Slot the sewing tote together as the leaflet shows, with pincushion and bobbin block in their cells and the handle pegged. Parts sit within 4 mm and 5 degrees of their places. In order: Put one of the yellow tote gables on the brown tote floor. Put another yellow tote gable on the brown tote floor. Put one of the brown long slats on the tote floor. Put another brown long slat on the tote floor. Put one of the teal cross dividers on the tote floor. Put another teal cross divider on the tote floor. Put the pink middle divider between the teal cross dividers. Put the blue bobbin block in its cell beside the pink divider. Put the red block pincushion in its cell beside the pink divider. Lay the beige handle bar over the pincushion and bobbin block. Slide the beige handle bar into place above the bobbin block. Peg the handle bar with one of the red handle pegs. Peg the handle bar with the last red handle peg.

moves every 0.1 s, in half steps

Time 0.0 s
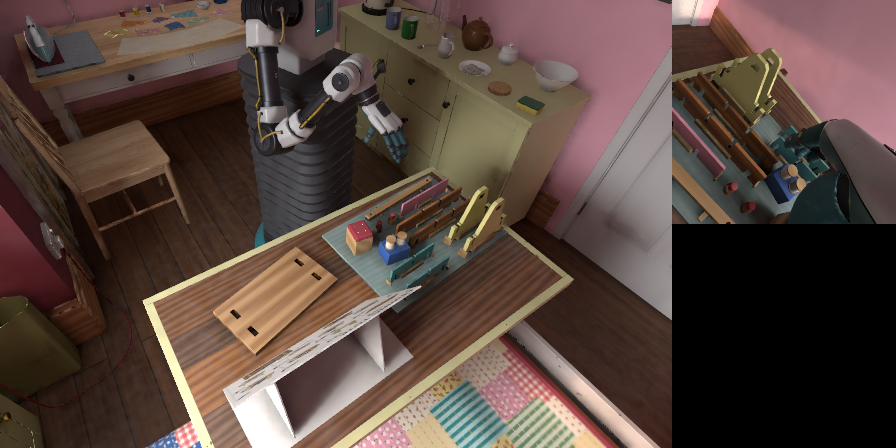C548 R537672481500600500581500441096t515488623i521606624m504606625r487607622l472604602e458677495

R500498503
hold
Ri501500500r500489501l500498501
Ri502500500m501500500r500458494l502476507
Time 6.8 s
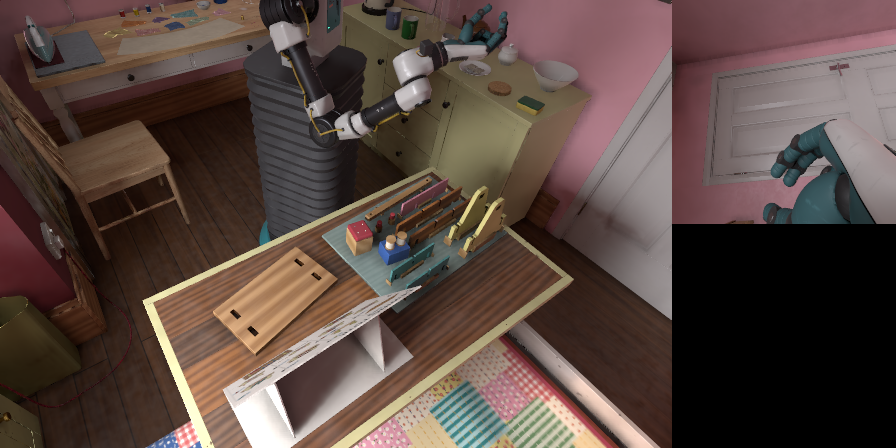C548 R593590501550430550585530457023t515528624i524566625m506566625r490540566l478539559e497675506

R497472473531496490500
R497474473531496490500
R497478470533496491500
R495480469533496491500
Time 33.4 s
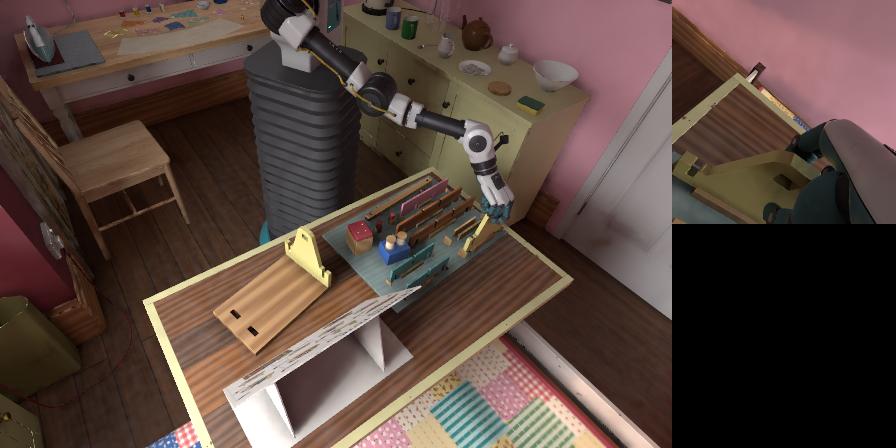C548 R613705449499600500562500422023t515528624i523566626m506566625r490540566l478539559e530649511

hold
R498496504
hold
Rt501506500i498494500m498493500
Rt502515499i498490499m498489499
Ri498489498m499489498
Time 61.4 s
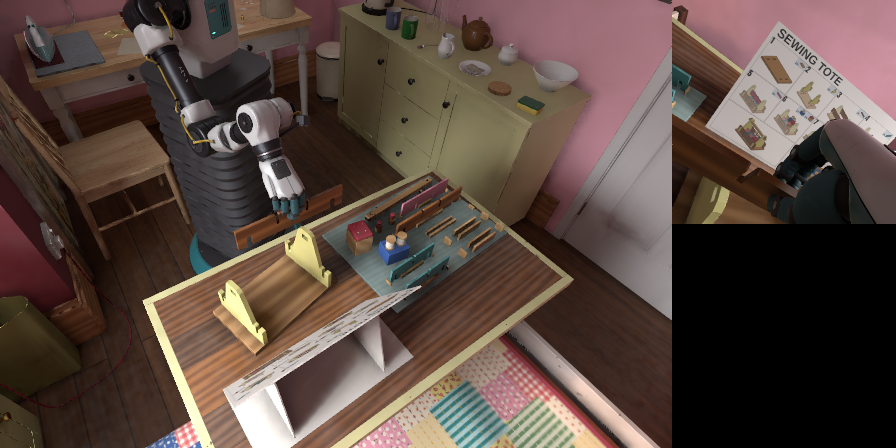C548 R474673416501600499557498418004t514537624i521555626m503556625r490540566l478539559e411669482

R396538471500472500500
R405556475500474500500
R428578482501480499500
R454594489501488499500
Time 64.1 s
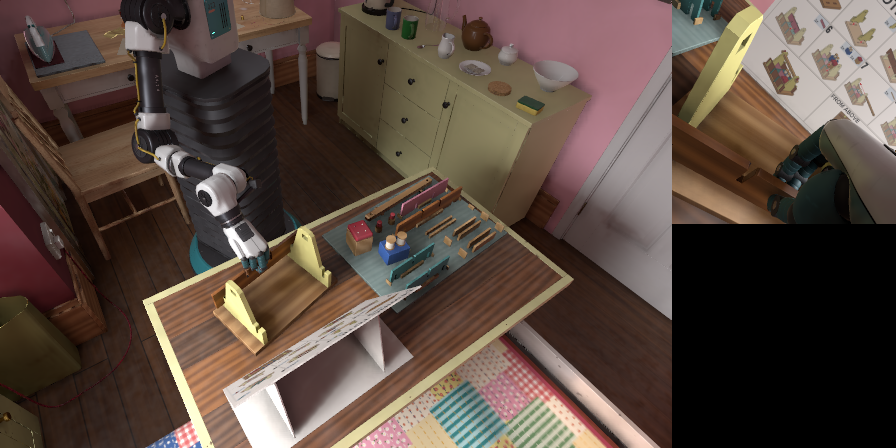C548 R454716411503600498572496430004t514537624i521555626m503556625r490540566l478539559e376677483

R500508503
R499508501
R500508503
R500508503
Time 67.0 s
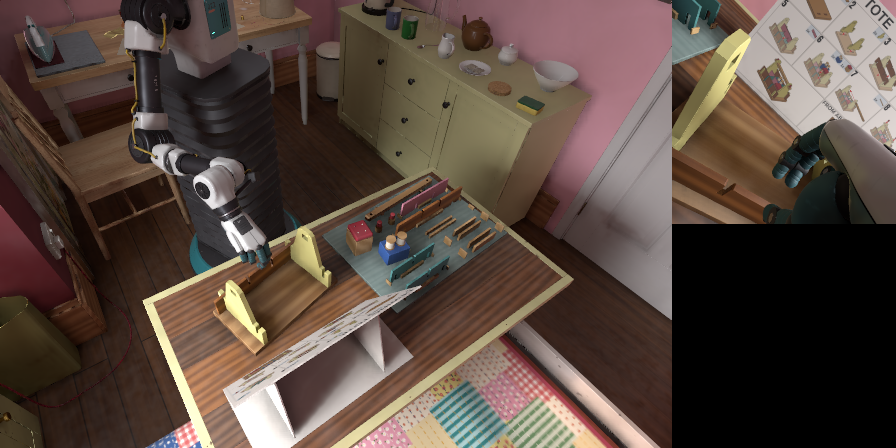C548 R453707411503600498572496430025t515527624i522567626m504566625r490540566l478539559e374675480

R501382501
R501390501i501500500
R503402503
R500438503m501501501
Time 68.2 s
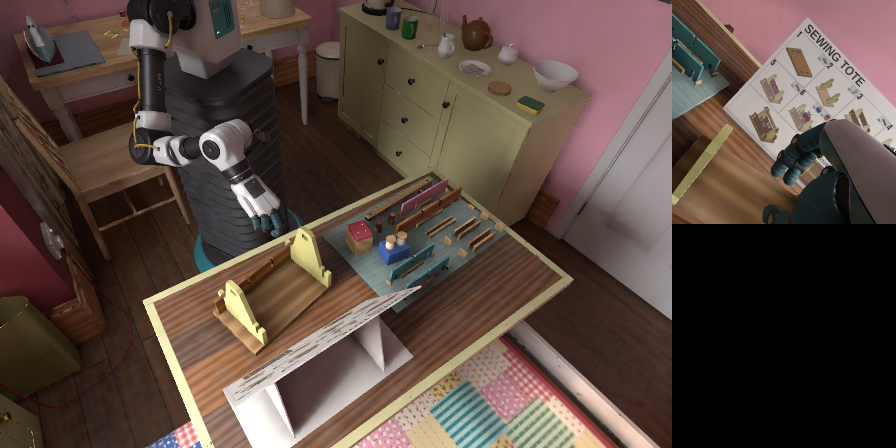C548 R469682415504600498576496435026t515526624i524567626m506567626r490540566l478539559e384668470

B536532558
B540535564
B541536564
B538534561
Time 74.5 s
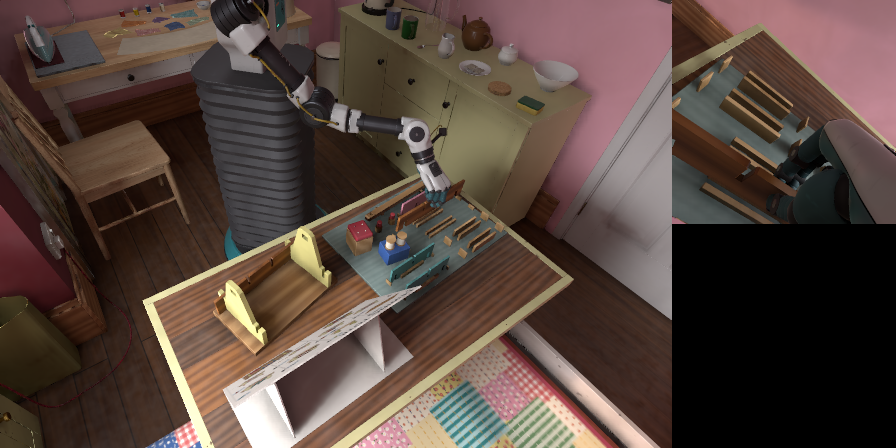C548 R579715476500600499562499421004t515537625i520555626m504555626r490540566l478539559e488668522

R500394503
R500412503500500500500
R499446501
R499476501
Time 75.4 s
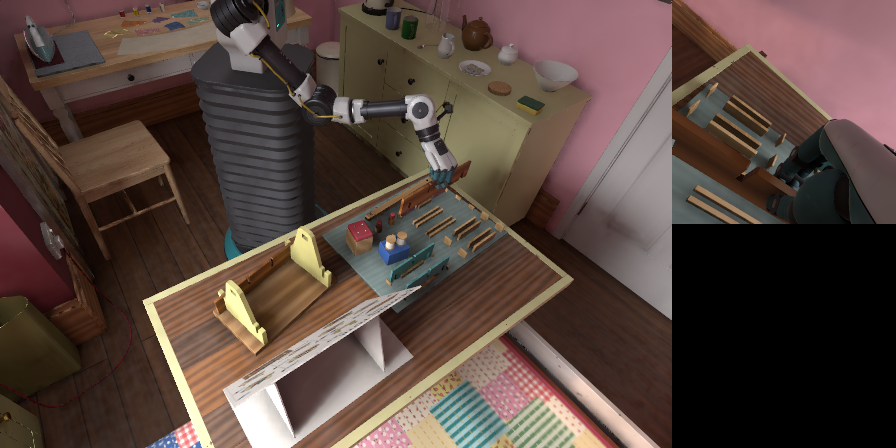C548 R579699475500600499562499421004t515537625i520555626m504555626r490540566l478539560e489666522

B497484493
B495475489
R495496494 B494467485
B493461482
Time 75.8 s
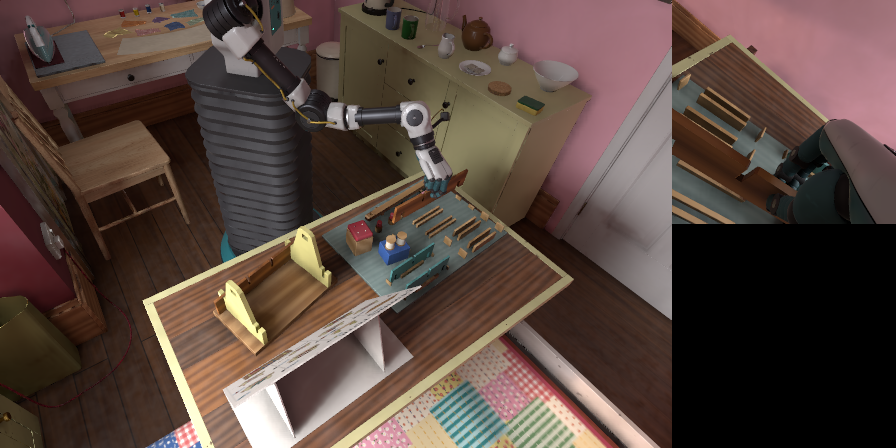C548 R572698463500600499559499420004t515537625i520555626m504555626r490540566l478539559e484666512

B491456480
B491453479
B490451477
B490452477
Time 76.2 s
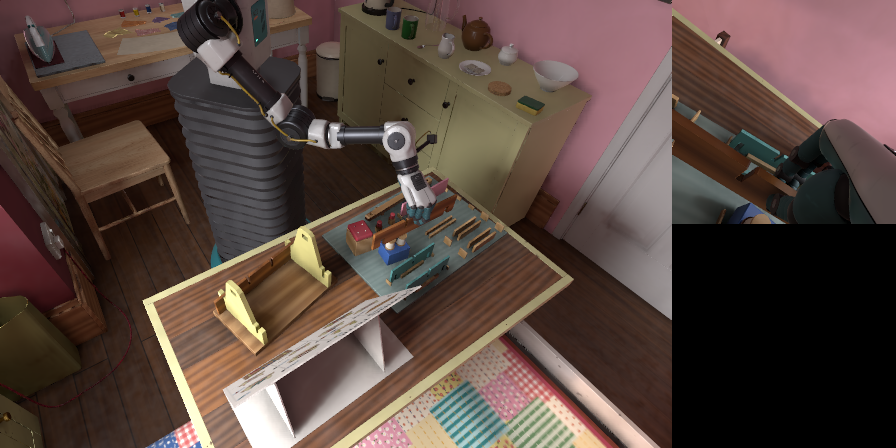C548 R556699436500600499554499416004t515537625i520555626m504555626r490540566l478539559e472666491

B491453479
B492455480
B493460482
B494467485
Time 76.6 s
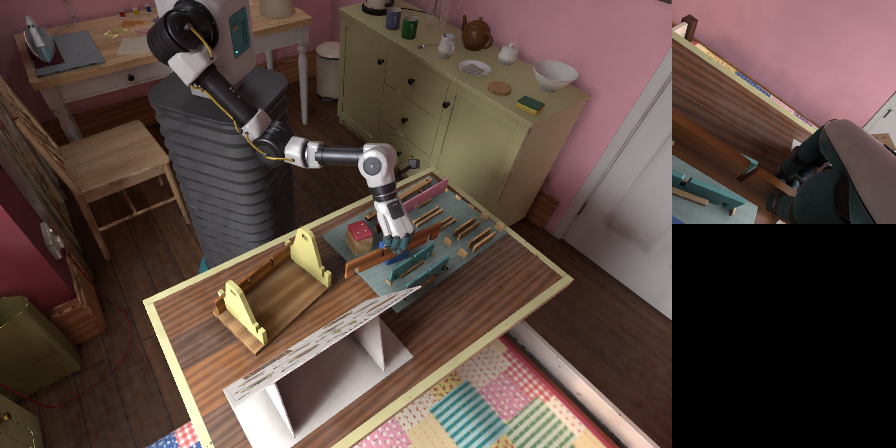C548 R540699412500600499549499413004t515537625i520555626m504555626r490540566l478539559e459666472

B495474488
B496483492
B498491496
hold
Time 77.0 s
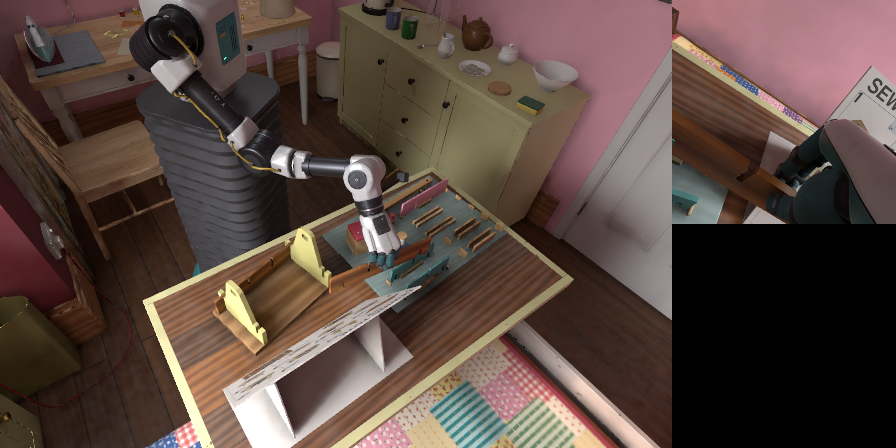C548 R533698402500600499547499412004t515537625i520555626m504555626r490540566l478539560e453666464

hold
hold
hold
hold
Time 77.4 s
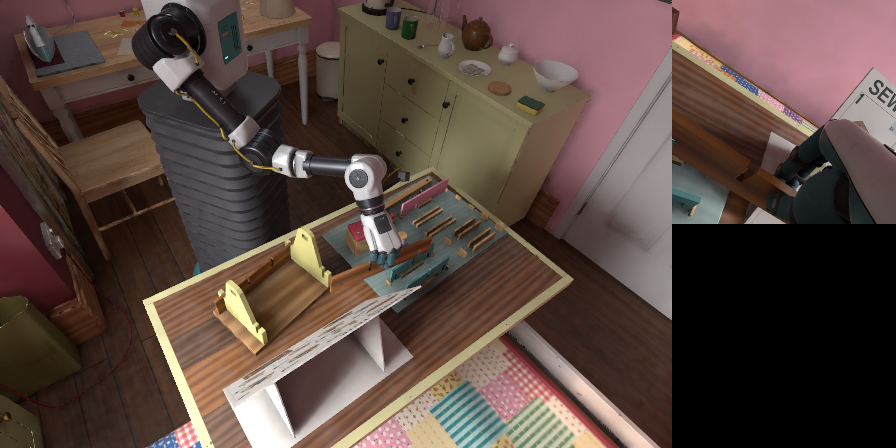C548 R533698402500600499547499412004t515537625i520555626m504555626r490540566l478539559e453666464

hold
hold
hold
R475492496500496500500
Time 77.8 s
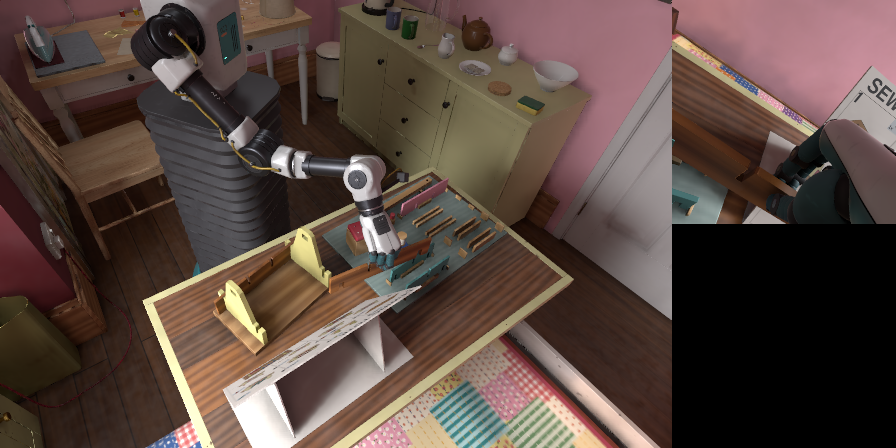C548 R533699402500600499547499412004t515537625i520555626m504555626r490540566l478539559e453666464

R445486488500490500500
R416482481499486499500
R406480479499482499500
R399486477500482500500
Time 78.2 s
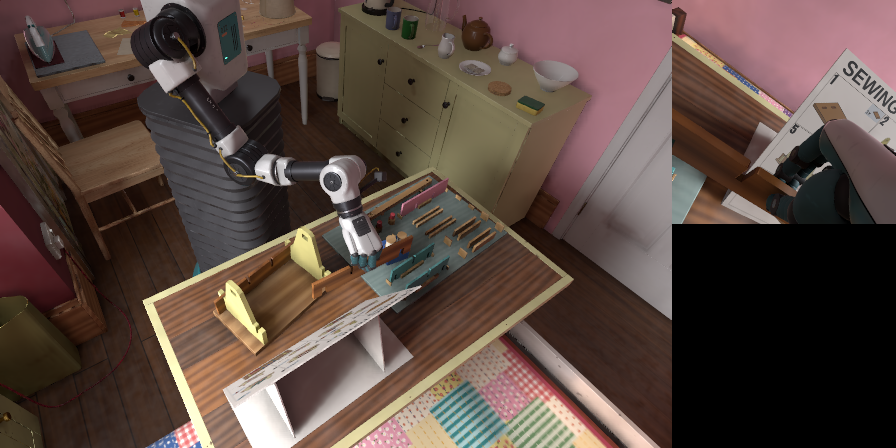C548 R519696398501600499554498416004t515537625i520555626m504555626r490540566l478539559e441674461

R397492476500480500500
R399504477500482500500
R400512476500482500500
R403520479500482500500
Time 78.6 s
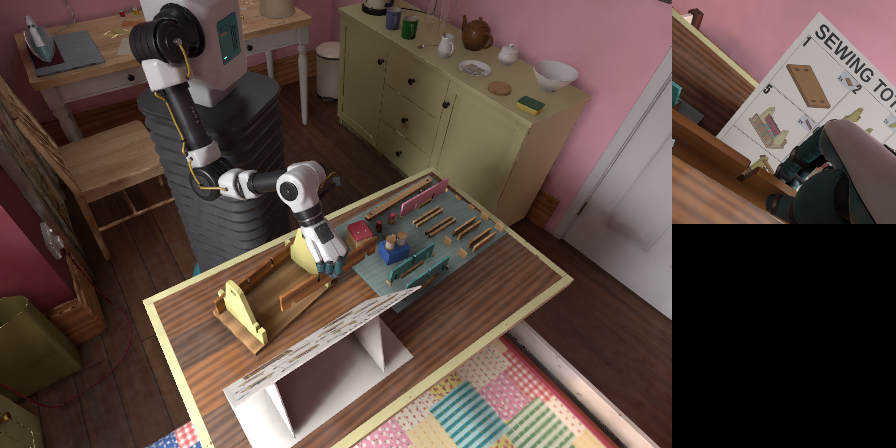C548 R499697393501600499565498424004t515537625i520555626m504555626r490540566l478539559e419680451

R406524479500482500500
R417526482500484500500
R431526485500488500500
R452524490500492500500
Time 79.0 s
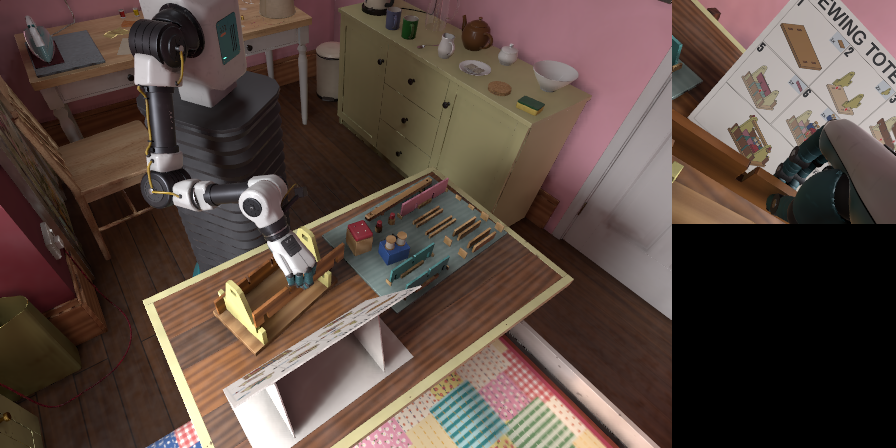C548 R482703389502600498573498431004t515537625i520555626m504555626r490540566l478539559e394677440

R470522495500494500500
R486514497
hold
hold
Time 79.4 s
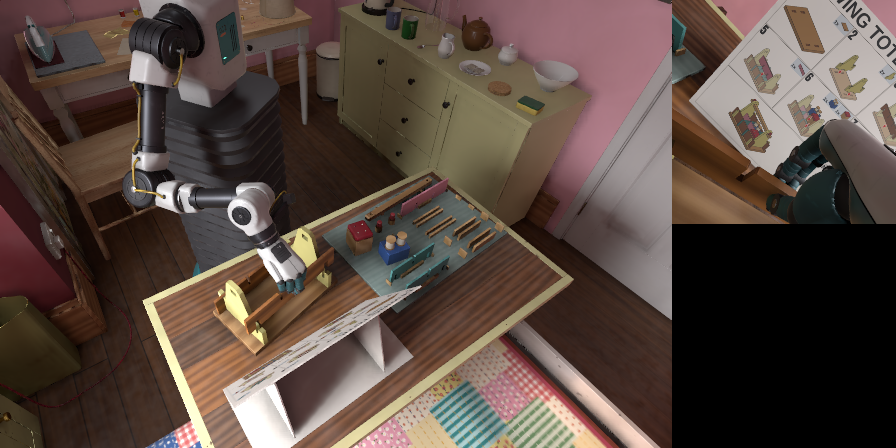C548 R478706388502600499575498433004t515537625i520555626m504555626r490540566l478539559e387674438

hold
hold
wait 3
R501510504499500499500
R500522506
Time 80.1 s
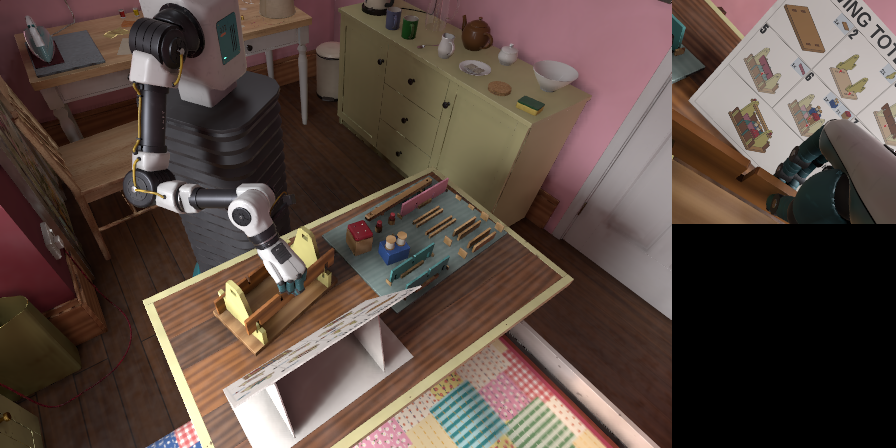C548 R478708388502600498574497433004t515537625i520555626m504555626r490540566l478539559e387675438

R500530506
R500528503
R500526503
R500522503
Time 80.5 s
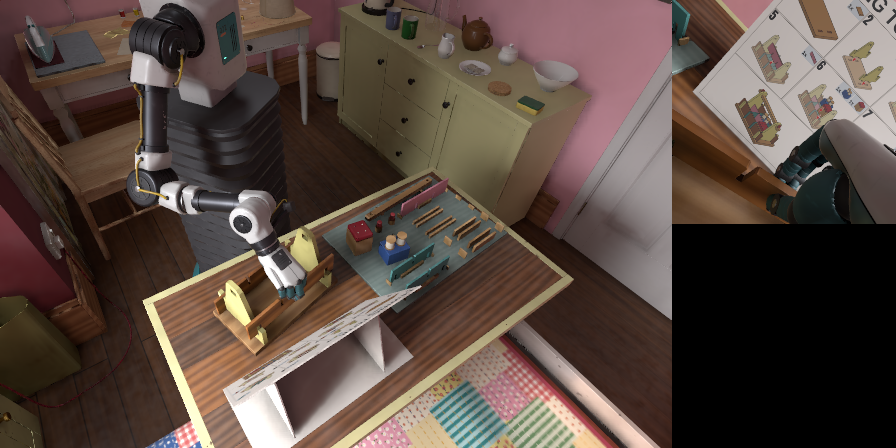C548 R478714389502600498574497433004t515537625i520555626m504555626r490540566l478539560e387677442

R500514503
hold
R501496501
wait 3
R501498501501500499500
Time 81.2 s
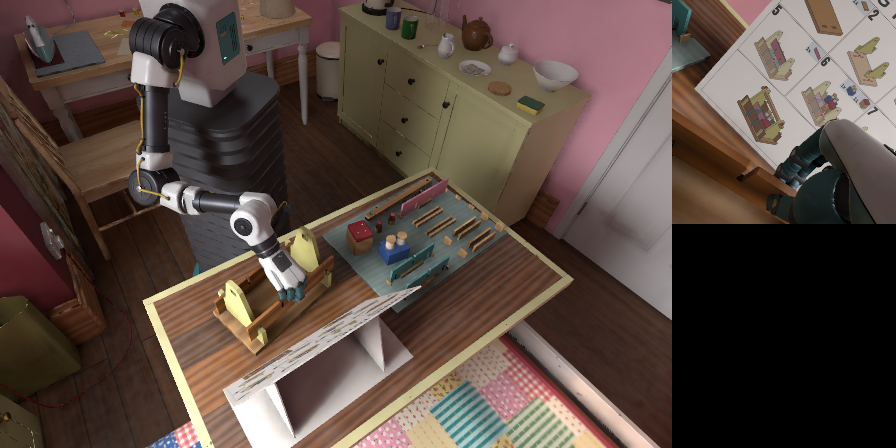C548 R478715389502600498574497433004t515537625i520555626m504555626r490540566l478539559e388677443

R500502500
R500506500
R500508503
R500508503
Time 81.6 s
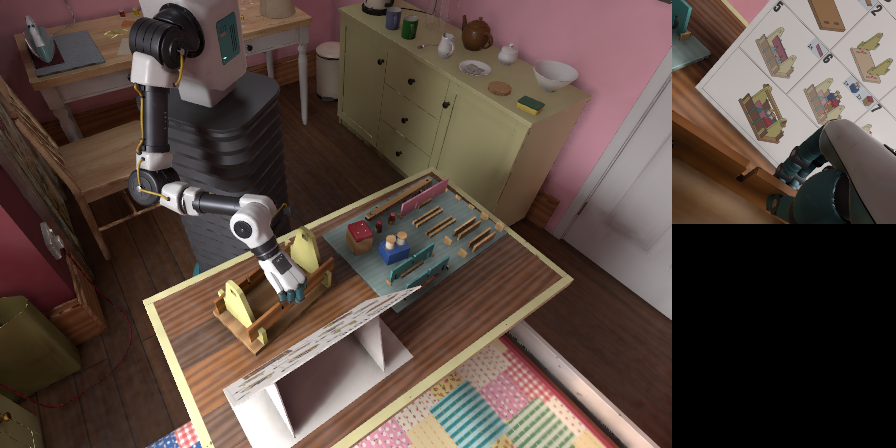C548 R478717388503600499574497433004t515537625i520555626m504555626r490540566l478539559e388677443

R500508503
R501508501
R501508501
R501508501
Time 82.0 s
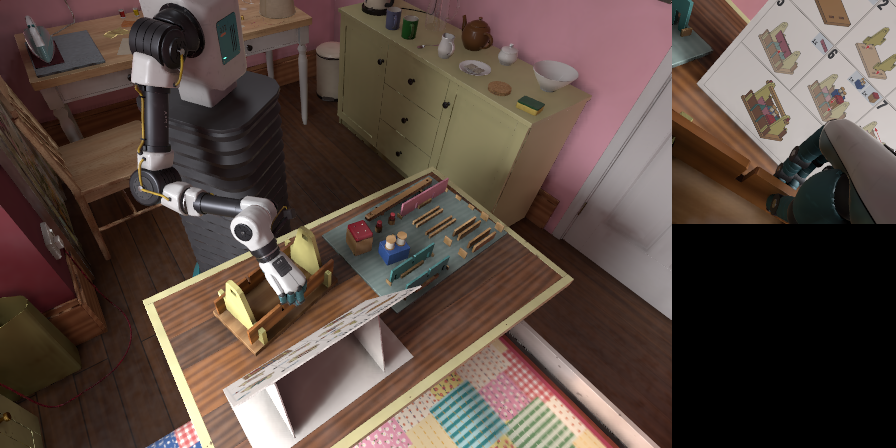C548 R478719388503600499574497433004t515537625i520555626m504555626r490540566l478539559e388678444

R500508503
R501508501
R501508501
R501508501
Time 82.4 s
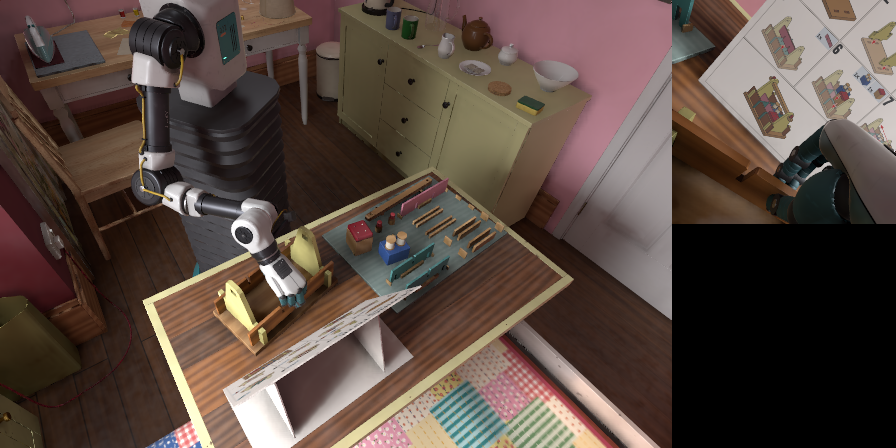C548 R478721388503600499574497433004t515537625i520555626m504555626r490540566l478539559e389678445

R500508503
R500508503
R500506503
hold
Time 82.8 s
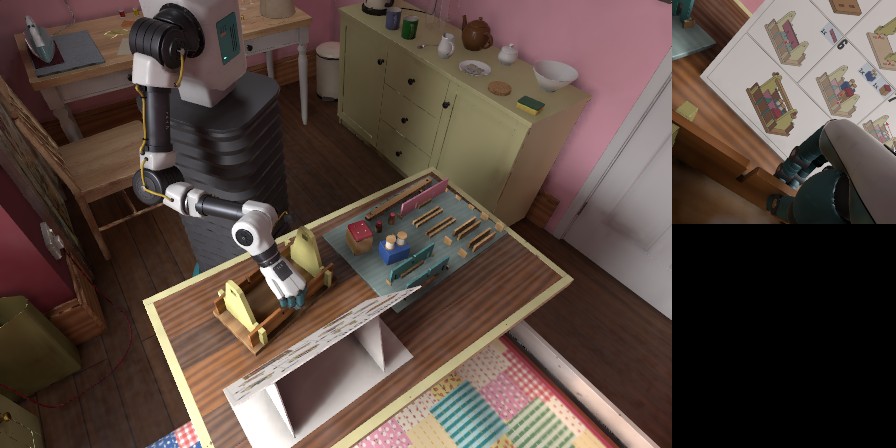C548 R478724388503600499574497433004t515537625i520555626m504555626r490540566l478539560e389679446

hold
hold
R501498501
Rt499502499i501500499m500500499
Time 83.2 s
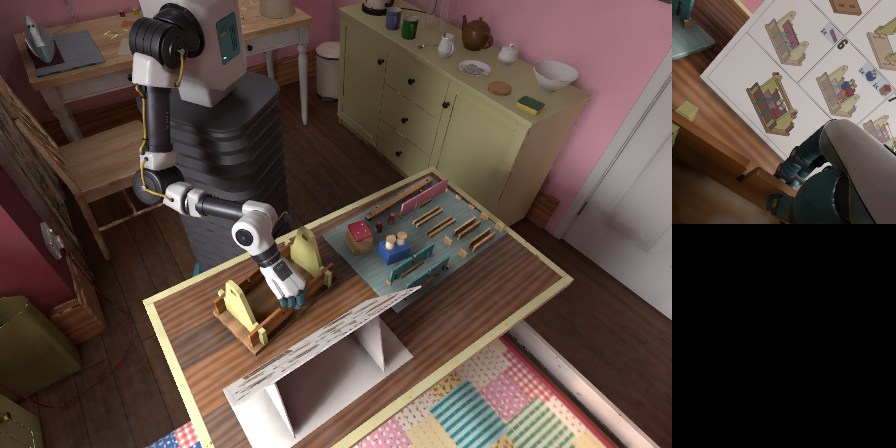C548 R478724388503600499574497433004t515537625i520555626m504555626r490540566l478539559e389679446

Rt500501500i501500500m500500499
R501496501t500499500i499501500m500501500
R501494501t500497500i499502500m500502500
R501488501t500496500i499504500m499505501
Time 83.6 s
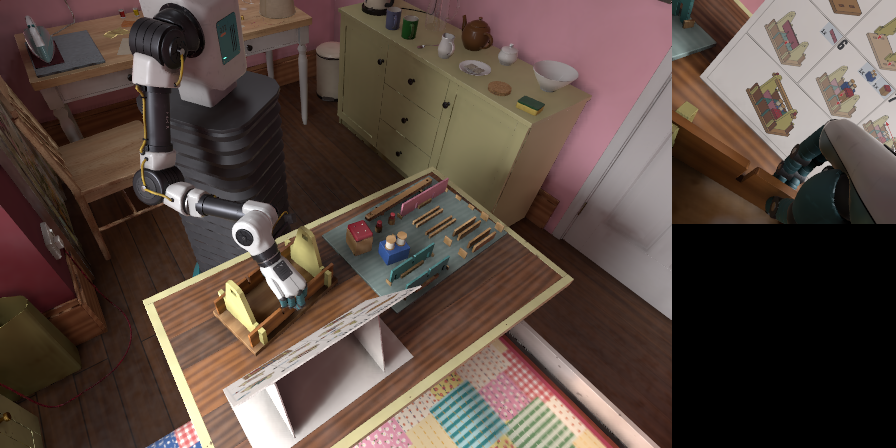C548 R478723388503600499574497433009t515534625i520557626m504558626r490540566l478539559e389679446

R500464503t500490499i500512499m500511500
R504440504t500492499i502510499m501508499
R531430515501502499500t500496499i503506499m502505499
R563438526501504499500i503501500
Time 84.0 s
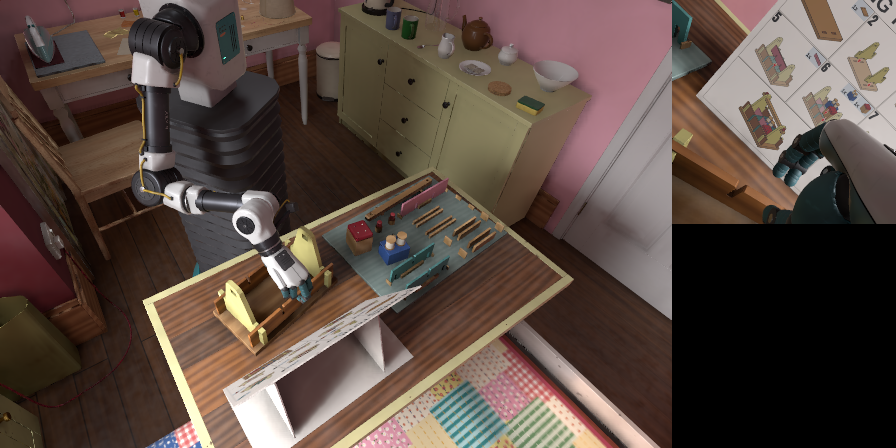C548 R480714389503600499574497433026t514526624i522567625m505567625r490540566l478539560e390678443

R591462538501506499500m501500500
R602486544503508500500
R609500549504508499500
R609502549503506497500
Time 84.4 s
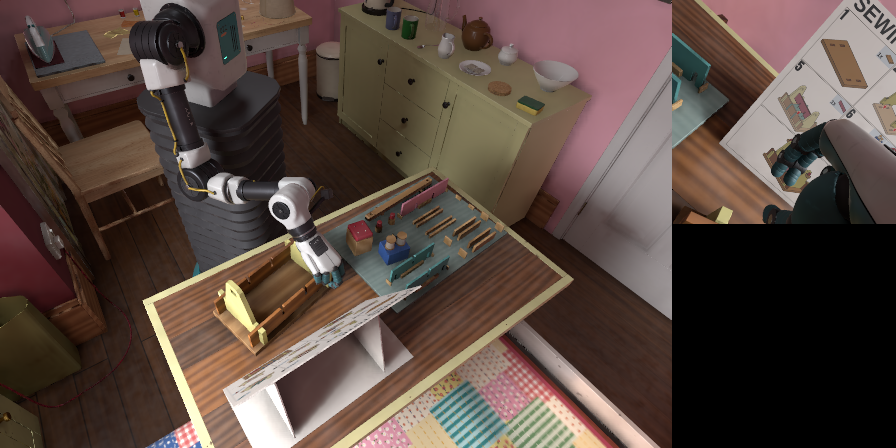C548 R502710398505600502570498429026t515526624i523567625m506567625r490540566l478539559e413682455

R606504548503506497500
R605504547503508497500
R605504547503508497500
R606504548503508497500
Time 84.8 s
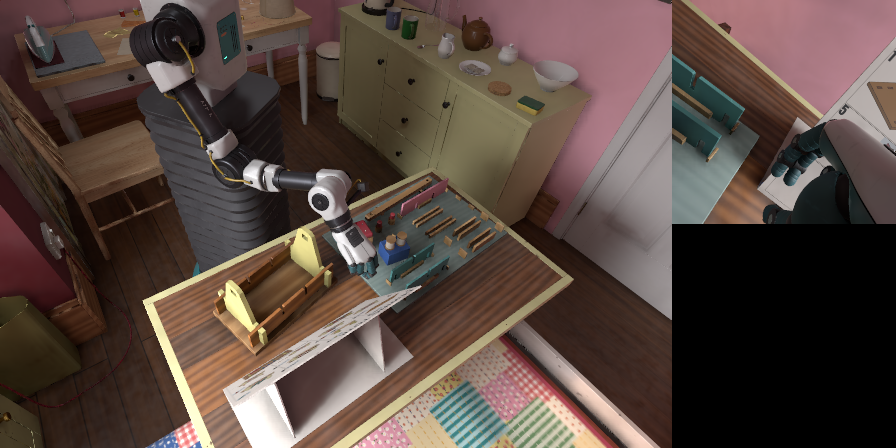C548 R523712407506600504567499426026t515526624i523567625m506567625r490540566l478539560e435678465

R605504547503506497500
R602502547501506499500
R593502544501506499500
R584502539503506497500
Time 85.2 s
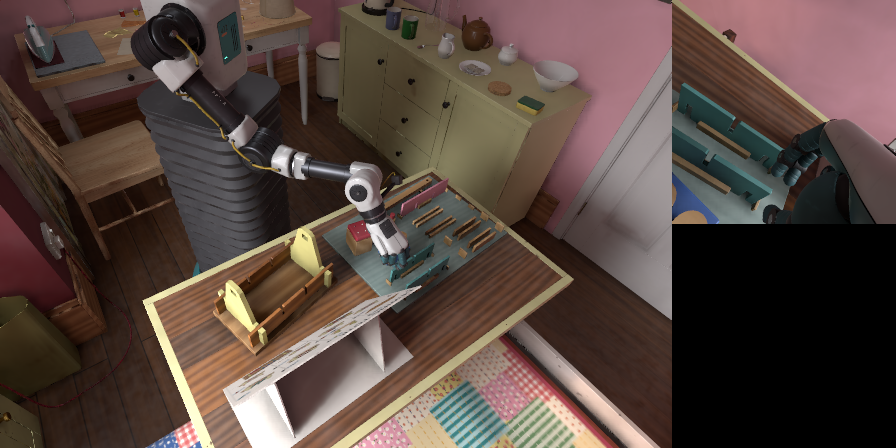C548 R543713416507600506564500423026t515526624i523567625m506567625r490540566l478539559e452669470

R567500530502506496500
R550498524500504497500
R529498516
hold
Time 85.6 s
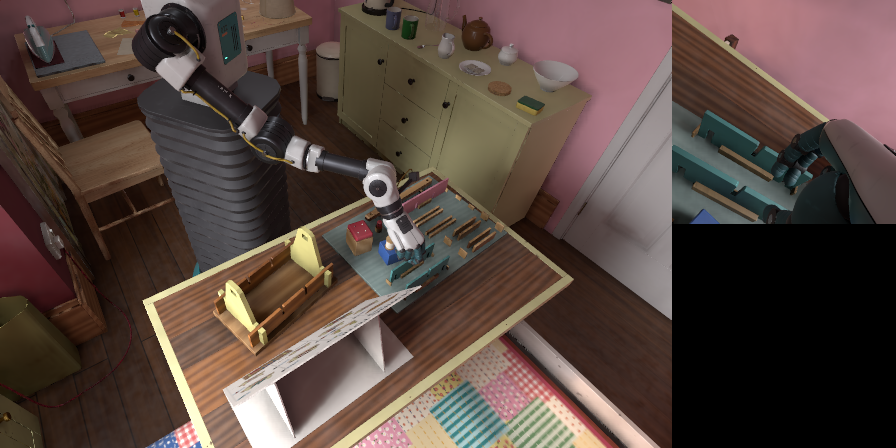C548 R552714420508600506562500421026t515526624i523567625m506567625r490540566l478539559e460661470

hold
hold
hold
hold
R497496503
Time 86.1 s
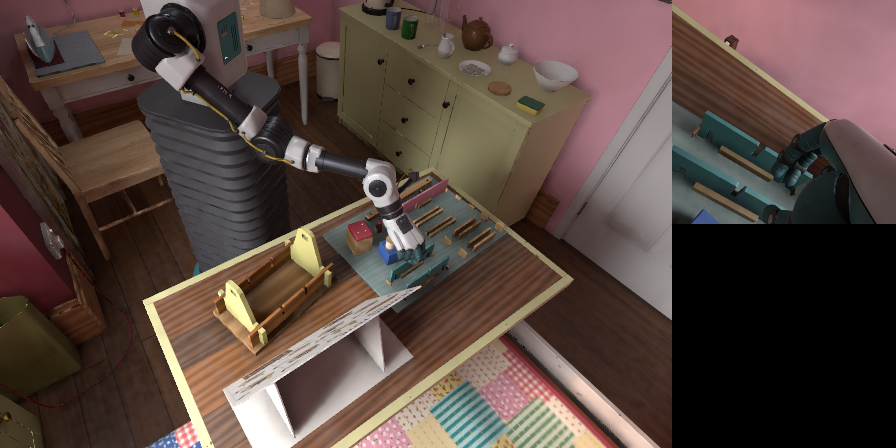C548 R552714420508599506562500421026t515526624i523567625m506567625r490540566l478539560e460661470

hold
hold
hold
R499516501
R499532501
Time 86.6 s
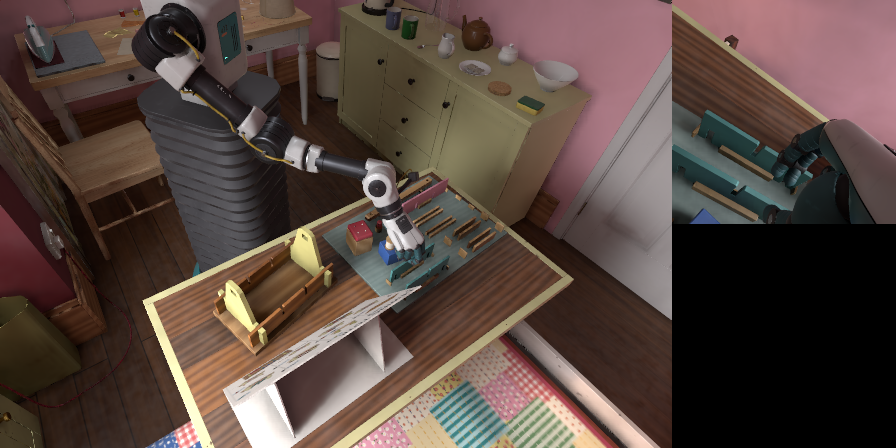C548 R552714420508599506562500421026t515526624i523567625m506567625r490540566l478539559e460661470

R497544500
R499538501
R499532501
R499522501
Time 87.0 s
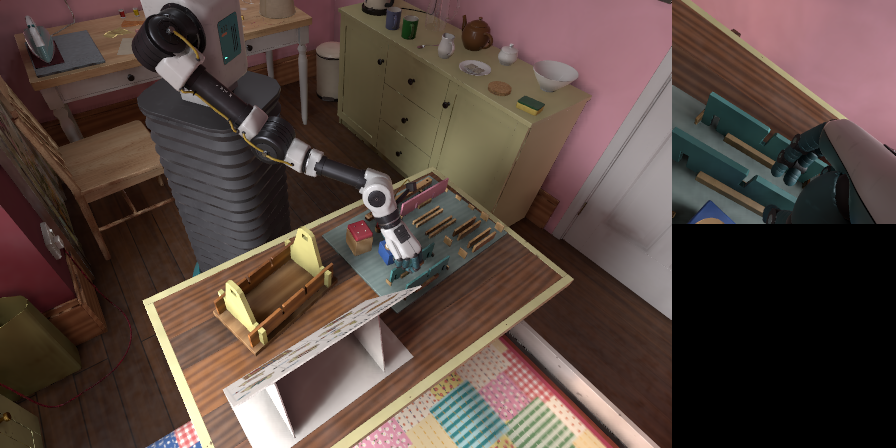C548 R552723420508599506562500421026t515526624i523567625m506567625r490540566l478539559e461660469

R499510501
hold
hold
hold
Rt502515499i498492500m498491501
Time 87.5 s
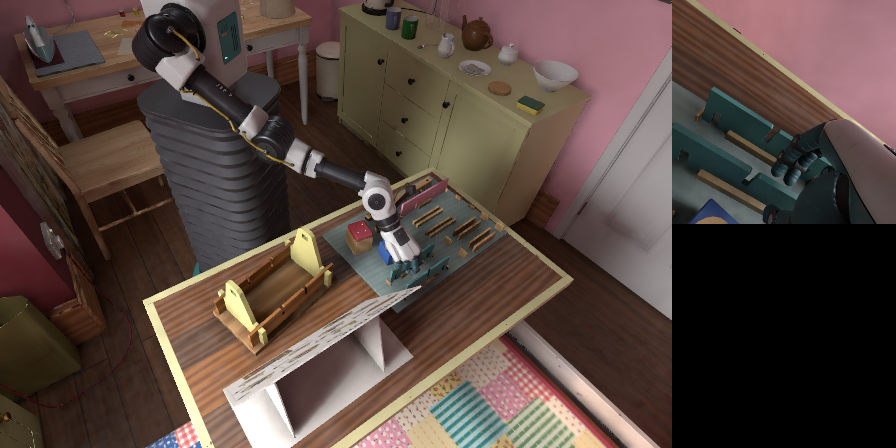C548 R552725419508599506562500421026t515526624i523567625m506567625r490540566l478539559e461659468

hold
Rt501511500i498492500m498490500
Ri499491498
Rt500503500m500494498
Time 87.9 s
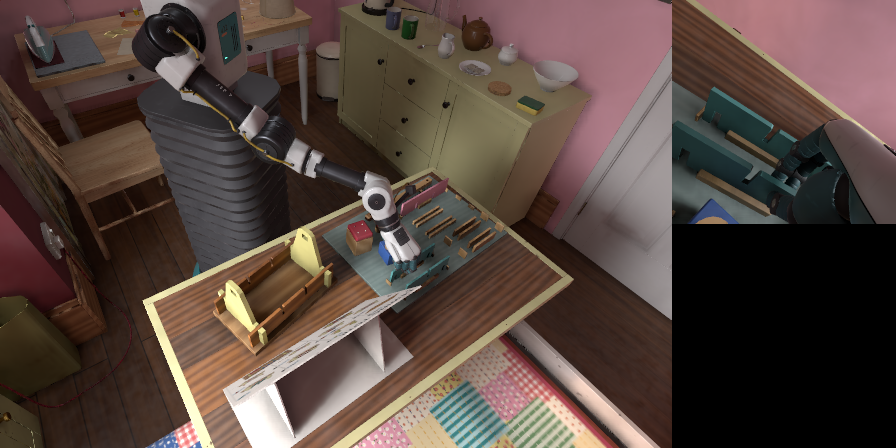C548 R552725419508599506562500421004t516539624i521558626m504558626r490540566l478539559e461659468

Rt500505499i500492498m501492497
Rt500509497i499490497m501492496
Rt500512495i499489497m501492496
Rt500516493i499488496m501493496
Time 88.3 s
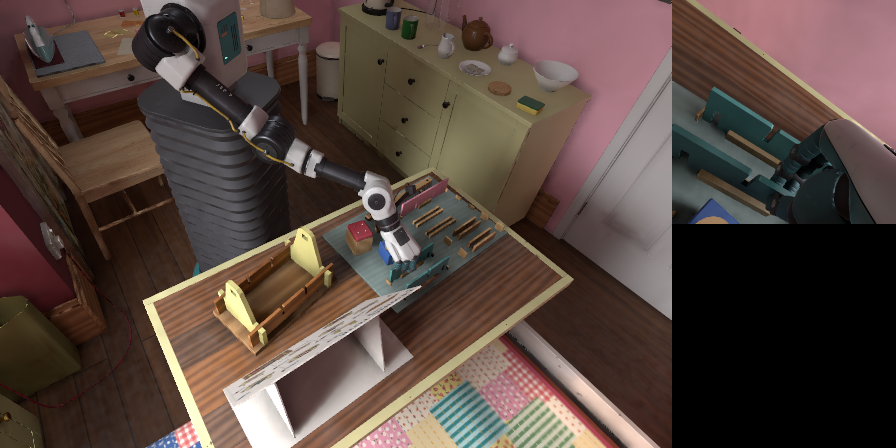C548 R552725419508599506562500421002t516537625i521553625m504553625r490540566l478539559e461659468

Rt501519492i499487495m500494496
hold
hold
hold
R497478503
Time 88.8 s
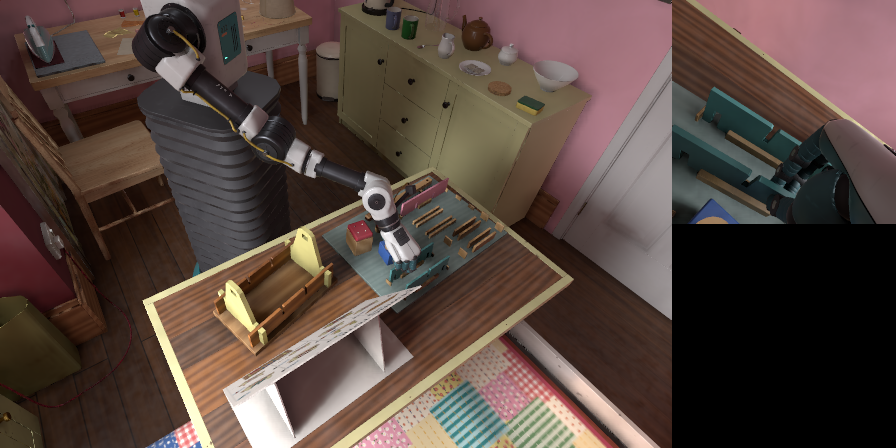C548 R552725419508599506562500421001t515537624i520552625m504553624r490540566l478539559e461659468

R497458503
R500446503
R500448503
R500464503
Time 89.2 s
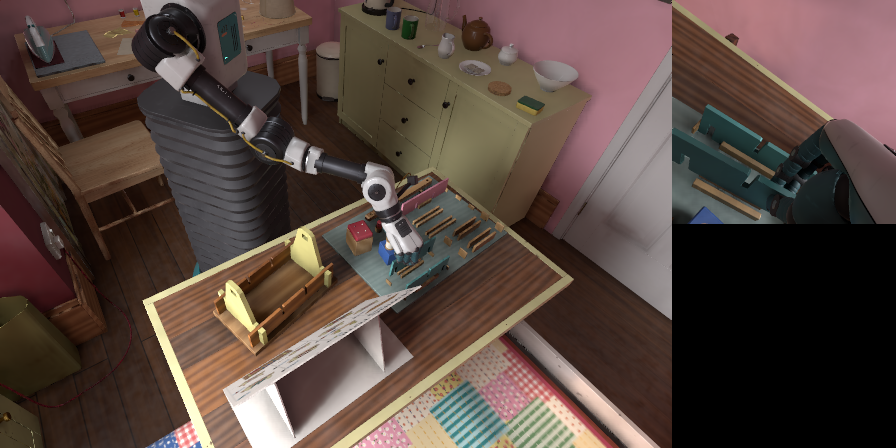C548 R552716419508599506562499421001t515537624i520552625m504553624r490540566l478539559e460661470

hold
hold
R499496501
hold
R499478501
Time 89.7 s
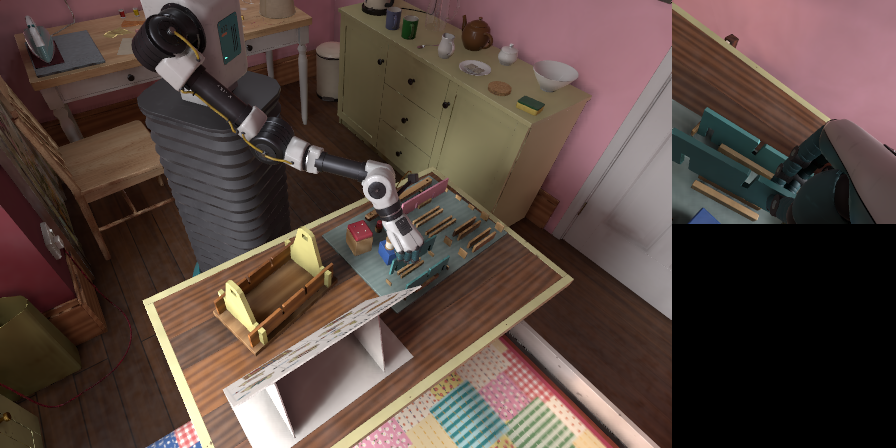C548 R552715419508599506562500421001t515537624i520552625m504553624r490540566l478539559e460661470

R496448501
R483424497501490499500
R458420487503476500500
R437430477501464501500
